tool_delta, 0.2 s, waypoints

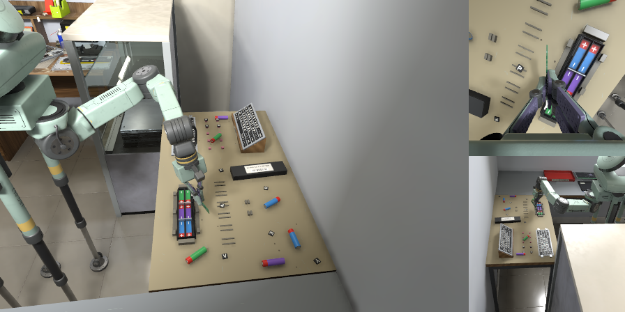R -75 687 644, 21 97 -9, -84 13 -53, 1. Base. Camera 1554, 3 62 78, 100 -6 0

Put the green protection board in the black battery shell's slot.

R493514506489493532499
